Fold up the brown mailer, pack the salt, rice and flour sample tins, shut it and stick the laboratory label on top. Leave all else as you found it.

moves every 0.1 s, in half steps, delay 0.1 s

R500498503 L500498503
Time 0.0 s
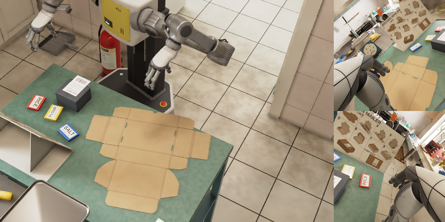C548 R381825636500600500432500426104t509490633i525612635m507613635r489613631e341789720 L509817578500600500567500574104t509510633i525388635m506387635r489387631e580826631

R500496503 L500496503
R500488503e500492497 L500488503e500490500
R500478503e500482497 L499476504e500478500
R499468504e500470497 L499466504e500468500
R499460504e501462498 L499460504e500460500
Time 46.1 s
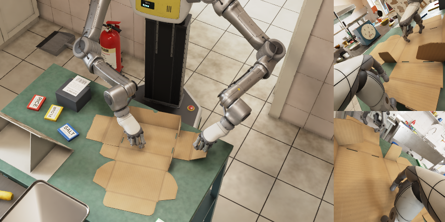C548 R487879540503600497563496423042t513509624i516588629m506547580r489544571e427835637 L559869529487599502584510553026t515479622i517422623m506453580r489457571e631811615

L457476510t501492499
L458482509
L462490507t501492500
L469496505
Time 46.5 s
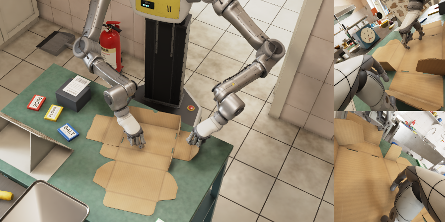C548 R487879541503600496563495423042t513510624i516588629m506547580r489544571e427835637 L551864531487599502584510554022t515476621i517422623m506453580r489457571e630810613

L493498499
L519500493
L543500490t500499500
L552500489t500500501
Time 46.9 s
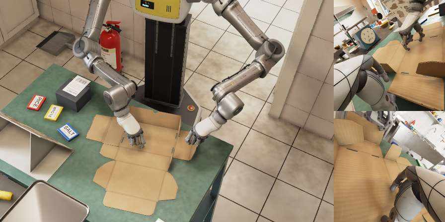C548 R487879541503600496563495423042t513509624i516588629m506547580r489544571e427835637 L552864531487599502584510554018t516472622i517422623m506453580r489457571e630810613

L551490486t500501501e516476506
L544478488t500502500
L528482492t500503500
Ri503499502 Lt500504500
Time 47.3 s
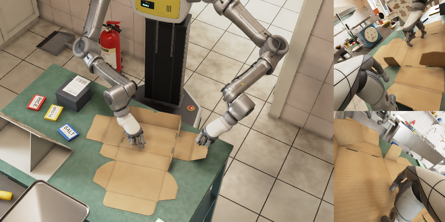C548 R487879541503600496563495422042t513509624i516588629m506547580r489544571e427835637 L562861529486599502584510554019t516473622i517422623m506453580r489457571e633806614

hold
hold
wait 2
Ri502499502 L497502497
hold
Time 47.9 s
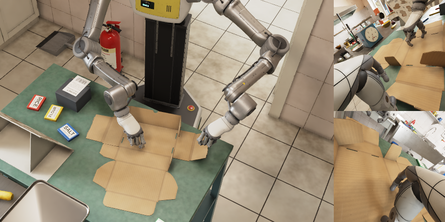C548 R487879541503600497563496422042t513509624i516588629m506547580r489544571e427835637 L563861529486599502584510554022t515476622i517422623m506453580r489457571e634805615

hold
L498502499
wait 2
R497524513t501506499i501496498 L475496502500502497500t499503500i499497500
R495504512t502510498i500493495 L447490507t499507501i499494501
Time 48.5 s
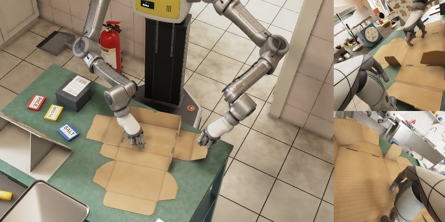C548 R487879541502600497563496422042t513509624i516588629m506547580r489544571e427835637 L562861528486599502584510554022t515476622i517422623m506453580r489457571e633805614

R488476505i501488495 L417484511500504494500t498509505i499491505
R474448499503502500500i500492497 L403478515497504492500t498509505i500492505
R451448487500504497500i500497499 L391474520497506492500t498507504i500495504
R427474477500506494500i500498500 L388476520497506492500t499502501
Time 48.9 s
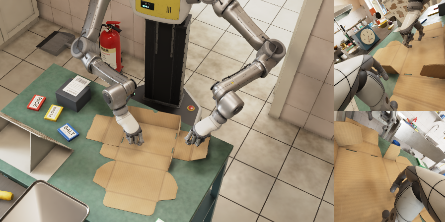C548 R484875541502600500563499422028t514519622i517580624m506547580r489544571e424833637 L548859529490600502585507552036t513485627i516413628m506453580r489457571e628806610

R414494468499508492500t500501500 L386478516497506492500t500499500
R411502466499508492500t500502500 L388484514497506492500t500499500
R414504468499508492500t501504500 L395502515497506492500
R420502471498508493500 L409526514498504493500
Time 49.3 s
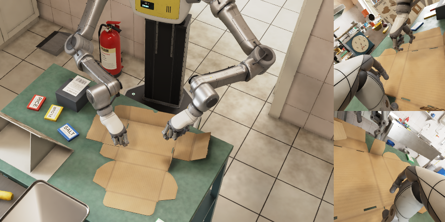C548 R469872535507600499559496419026t515520622i517578624m506547580r489544571e418830636 L526855532497600501588503548038t513486628i516411629m506453580r489457571e616809601

R429504476498508493500t500500499 L443554509498502496500
R437506478498506493500t500506499i501493498m500500498r500500499 L476576506
R453518484498504496500t500501500i500500499m500501500r500499500 L496580505
R468524491497504497500i500501500r500500501 L502568501
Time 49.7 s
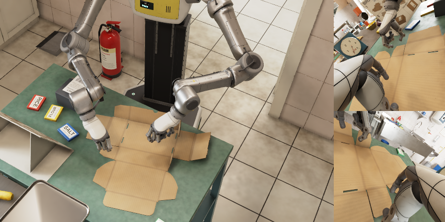C548 R454873529512599498554492416022t515523622i517576623m506547580r489544571e415826636 L513865534500600500589500546039t513487628i516411629m506453580r489457571e605816598

R486526498m500500501r500500501 L500550503
R495524503 L500538503
R500514503500500500500 L500520503
hold
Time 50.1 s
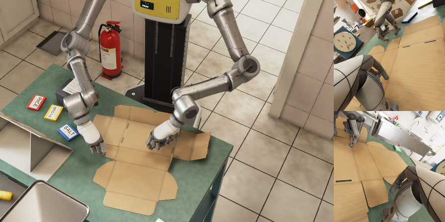C548 R449879527513599497553490416022t515524622i517577623m506547580r489543572e415827636 L513876534500600500589500546039t513487628i516411629m506453580r489457571e604821600

hold
R499500504
hold
hold
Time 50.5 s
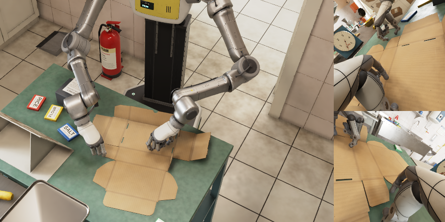C548 R450879527513599497553491416022t515524622i517577623m506547580r489543572e416827635 L513877534500600500589500546039t513487628i516411629m506453580r489457571e604822601

L499496504
hold
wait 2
L500500503
L500506503
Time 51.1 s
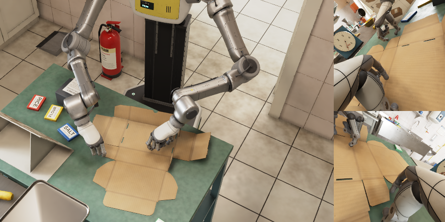C548 R450880527513599497553491416022t515524622i517577623m506547580r489543572e416827635 L513877534500600500589500546039t513487628i516411629m506453580r489457571e604822601

L500510503
L499512502
L499512502
L499514502
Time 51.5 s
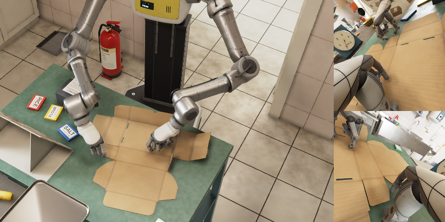C548 R450880527513599497553491416022t515524622i517577623m506547580r489543572e416827635 L513879534500600500589500546039t513487628i516411629m506453580r489457571e603823601

L500518503
Lt500499500i500501500
hold
hold
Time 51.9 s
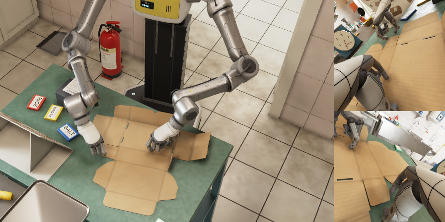C548 R450879527513599497553490416022t515524622i517577623m506547580r489543572e416827635 L513879534500600500589500546039t513487628i516411629m506453580r489457571e603823601

hold
R500486500 L500520503
R500474500 L500522503
R500468500 L500526503i500501501
R502478501 L500530503t500498501
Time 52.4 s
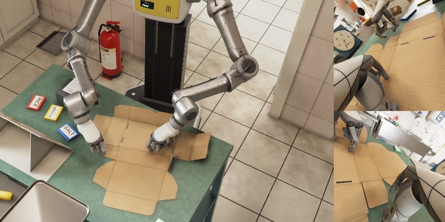C548 R449876527513599497553490416022t515524622i517577623m506547580r489543572e415826635 L513879534500600499589500546039t513488627i516411629m506453580r489457571e603823601

R506504500 L500534503
R508530497 L500536503
R508538497 Lt500496501
R505528497 L502538504
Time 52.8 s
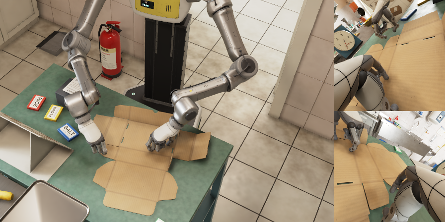C548 R451878527513599497553490416022t515524622i517577623m506547580r489543572e416826635 L513879534500600499589500546040t513489627i516413629m506453580r489457571e602823601

R507516498 Lt501495501
R510506495
R514502493 Lt501494501i501499502
R515500495
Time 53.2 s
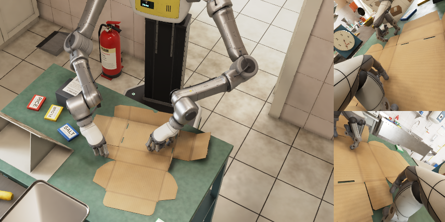C548 R452881527513599497553490416022t515524622i517577623m506547580r489543572e418827634 L513879534500600499589500546040t513489627i516413629m506453580r489457571e602823600

Lt501493501
R504496498t500501500 Li500498502
R504488498 Lt501492501
R505476497
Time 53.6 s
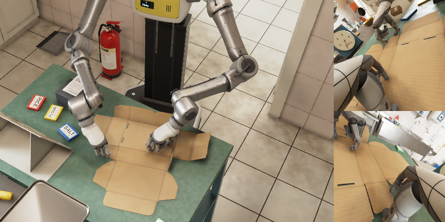C548 R454880527513599497553490416024t515522622i517577623m506547580r489543572e419827634 L513879534500600499589500547040t513489627i516413629m506453580r489457571e602823601

R511464496t501503499 Lt501491501
R517456496 Li500497501
R524456494 Lt502490501
R528462492t501504499 Li501496501
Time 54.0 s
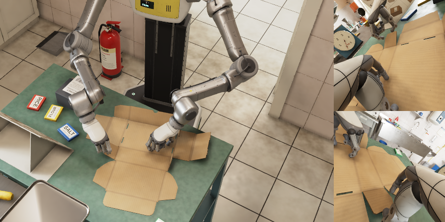C548 R456873526513599497553490416023t515522622i517577623m506547580r489543572e418825633 L513879534500600499589500546040t513489628i516413629m506453580r489457571e602823601

R531468492t501504500
R535474490 Lt502490502
R540490490
R546506489 Li500497502
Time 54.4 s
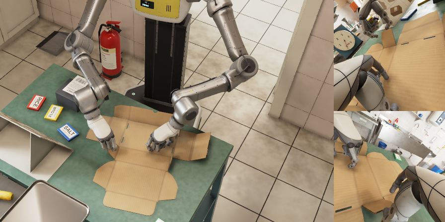C548 R462866525513599497553490416023t515523622i517577623m506547580r489543572e420823631 L513879534500600499589500547039t513488628i516412629m506453580r489457571e602823601

R553516487 Lt501489501
R553514485
R550514488
R543522490
